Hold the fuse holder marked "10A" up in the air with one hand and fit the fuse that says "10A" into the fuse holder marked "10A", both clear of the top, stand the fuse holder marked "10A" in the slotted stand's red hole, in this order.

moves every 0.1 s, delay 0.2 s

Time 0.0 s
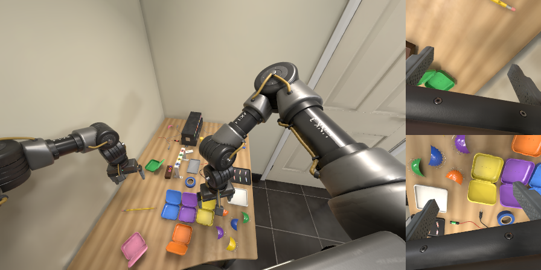C542 R511651314500600500403500477110e548542342 L410662345500600500403500478110e382567298 E487542

hold
E496510
E486534
E475562
E467580
E469577
E478554
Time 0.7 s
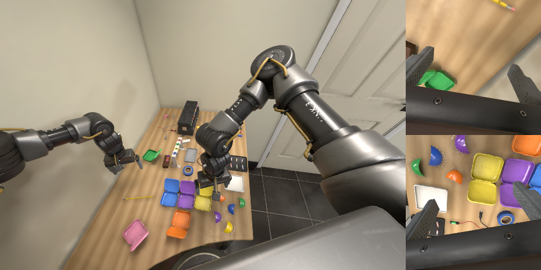C548 R507649315500600500404500473110e543540345 L405660342500600500404500473110e379565294 E484548

hold
hold
hold
hold
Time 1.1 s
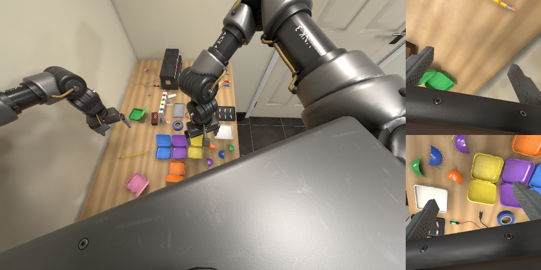C564 R498644319500600500407500463110e530536353 L394655335500600500407500463110e373560284 E478564

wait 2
B499500499
B492500495
B480500488
B465501479
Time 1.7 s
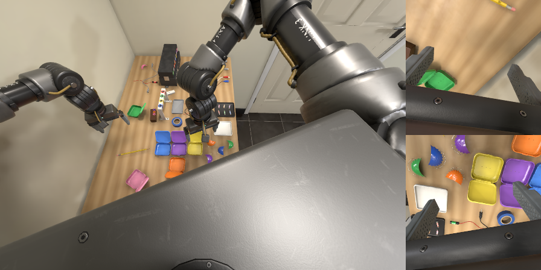C564 R497644319500600500407500462110e530535354 L393655335500600500407500462110e373560284 E478564

R503498496 B452501470
L504496496 B443502465
R504498495 L504496496 B438502463
B438502462
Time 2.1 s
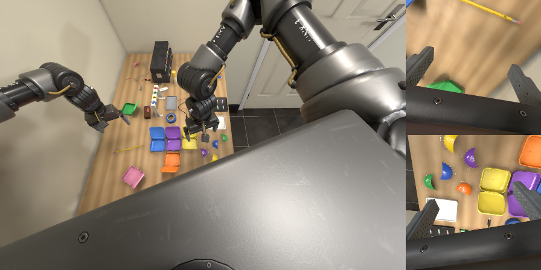C564 R498644319500600499407500462110e531535352 L394656334501600499407500462110e374560282 E478564

B441502465
B450501470
B461501477
B476500485
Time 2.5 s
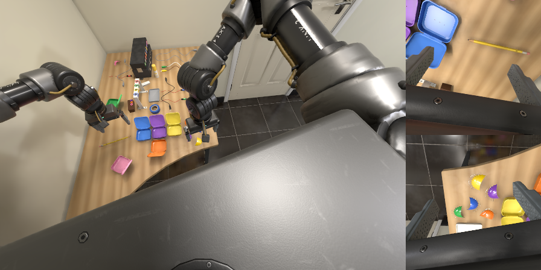C564 R497644320500600500407500462110e532536352 L393654335500600500407500462110e374560283 E478564

R498501502 L498501501 B489500493
B498500495
L497503503 B502500489
B503500480
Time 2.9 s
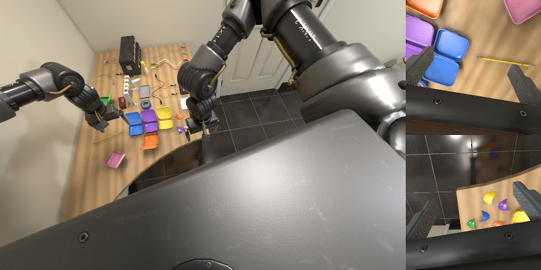C564 R497644320500600500407500462110e529536355 L393654335500600500407500462110e372561285 E478564

B504500471
B505500464
B505500456
R500500501 L501500501 B506500449
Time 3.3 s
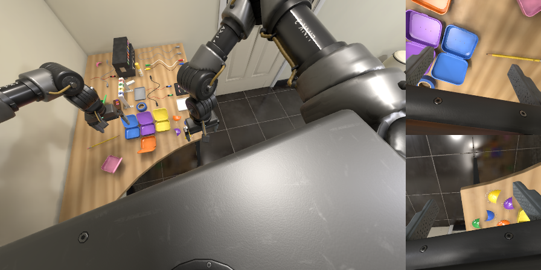C564 R497644320500600500407500462110e532536354 L393655335500600500407500462110e374560286 E478564

R500500501 L500501501 B507500443
L501500501 B508500437
R502500500 B508500431
B508500427
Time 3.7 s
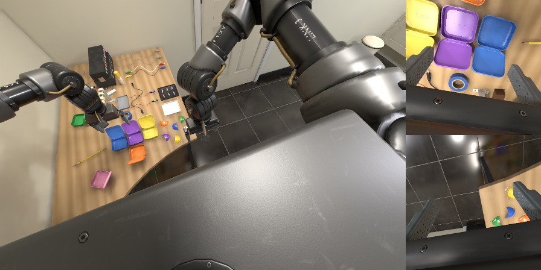C564 R498644320500600500407500462110e534535353 L394655335500600500407500462110e375560288 E478564

L501499500 B509500422
B510499420
B510499416
B510499414
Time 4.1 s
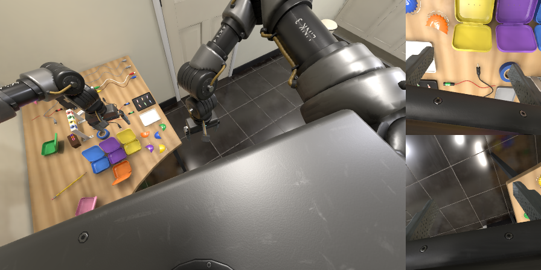C564 R498644320500600500407500462110e534536353 L394655335500600500407500462110e375560289 E478564

B510499413
B511499413
B511499413
B510499415
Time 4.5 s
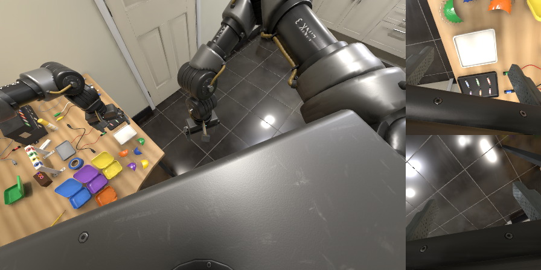C564 R498644319500600500407500462110e534535353 L394655335500600500407500462110e375560289 E478564

L500500500 B509499417
B509499419
B509499424
B509499427
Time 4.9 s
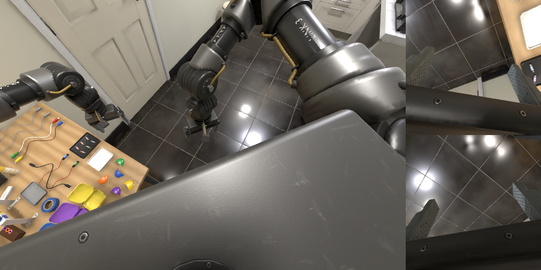C564 R498644319500600500407500462110e531535354 L394655335500600500407500462110e373560284 E478564

B508500434
L499500499 B507500439
B507500444
B506500450
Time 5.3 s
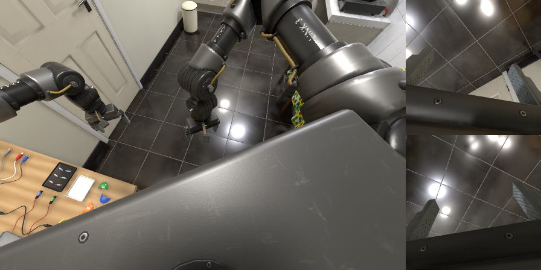C564 R498644319500600500407500462110e533536353 L394655335500600500407500462110e374560287 E478564

B505500458
B504500465
L499500499 B503500474
B502500482
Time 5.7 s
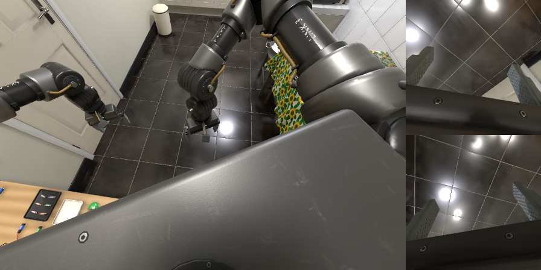C564 R497644319500600500407500462110e531535353 L394655335500600500407500462110e373560286 E478564

R499499499 L499500498 B501500490
R498500499 L499500498
hold
hold
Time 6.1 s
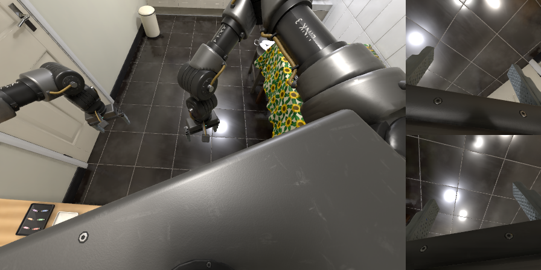C564 R498644319500600500407500462110e530535354 L393655335500600500407500462110e373560284 E478564

hold
hold
hold
B503500500
B509500501
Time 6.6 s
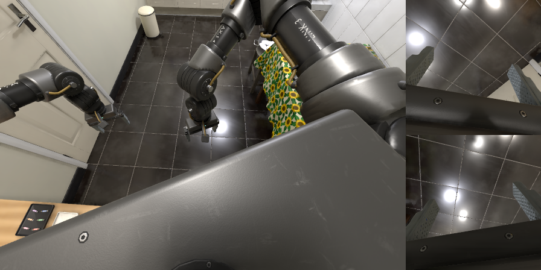C564 R497644319500600500407500462110e530536354 L393655335500600500407500462110e373561284 E478564

B516500503
B523500504
B530500505
B537500506
